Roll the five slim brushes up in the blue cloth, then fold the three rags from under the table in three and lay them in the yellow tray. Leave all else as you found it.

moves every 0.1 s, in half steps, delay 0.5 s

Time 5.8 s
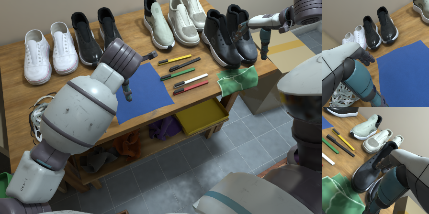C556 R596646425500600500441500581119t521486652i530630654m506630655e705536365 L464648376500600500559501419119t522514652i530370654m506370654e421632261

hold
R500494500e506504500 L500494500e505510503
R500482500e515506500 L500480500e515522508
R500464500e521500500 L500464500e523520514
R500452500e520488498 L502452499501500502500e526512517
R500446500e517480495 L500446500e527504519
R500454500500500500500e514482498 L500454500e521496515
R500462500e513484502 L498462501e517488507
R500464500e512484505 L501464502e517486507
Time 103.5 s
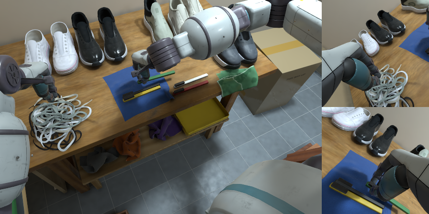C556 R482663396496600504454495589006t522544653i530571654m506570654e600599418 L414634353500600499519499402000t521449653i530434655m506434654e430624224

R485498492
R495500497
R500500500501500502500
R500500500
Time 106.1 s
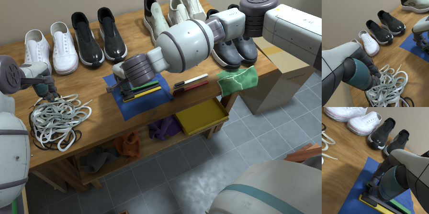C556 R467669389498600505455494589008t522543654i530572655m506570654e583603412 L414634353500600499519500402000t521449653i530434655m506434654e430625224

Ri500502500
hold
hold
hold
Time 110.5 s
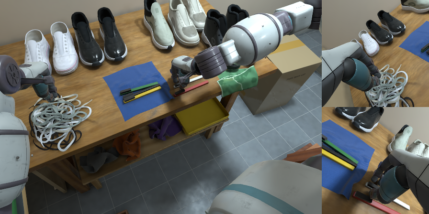C556 R523672399498600504458495590020t521537653i530578655m505578654e640600419 L414634353500600499519500402000t521449653i530434655m506434654e430625224

Rt500506500i500495500m500495500
Rt500505500i500495500m500495500
Rt500502500i500499500m500499500
R500502500t501507497i499496498m501499498
Rt501512496i499493497m501497498
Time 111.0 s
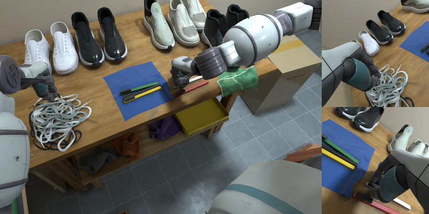C556 R523672399498600504458495590012t521542654i530574655m505575654e640600419 L414634353500600499519500402000t521449653i530434655m506434654e430625224

Rt502515495i499490497m500495498
hold
Rm500495498
Ri500491496
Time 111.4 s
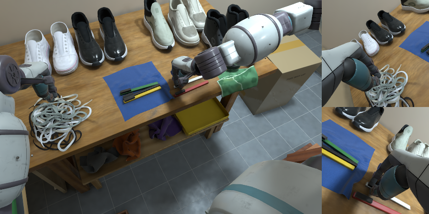C556 R523672399498600504458495590008t521543654i530572655m505572655e640600419 L414634353500600499519500402000t521449653i530434655m506434654e430625224

hold
hold
hold
hold
R500494500 Li500503499
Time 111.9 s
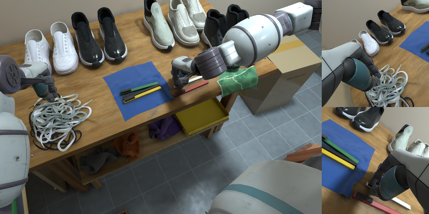C556 R523672399498600504458495590006t521545653i529571655m506572654e640601419 L414634353500600499519500402000t521449653i530434655m506434654e430625224

R500488500
R500486500
R500484500e499486502
R498474501e497482503
R494466502e493480504
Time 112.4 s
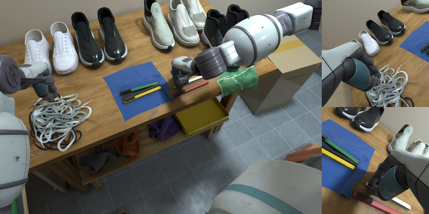C556 R523672399498600504458495590006t521545653i530571654m506572654e640601419 L414634353500600499519500402000t521449653i530434655m506434654e430625224

R477468501
R454472499501502498500
R437482498
R430494498e426500503
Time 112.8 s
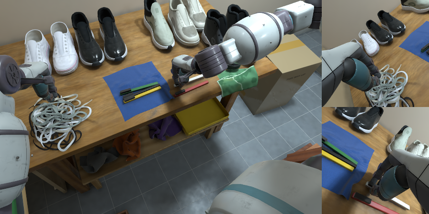C556 R523669399498600504458495590006t521545653i530571654m506572654e640598419 L414634353500600499519500402000t521449653i530434655m506434654e430624224

R430502498e429502500
R430500498502502499500e426504497
R430500498e427506495
R430500498502502499500e429504494 Lt500497499
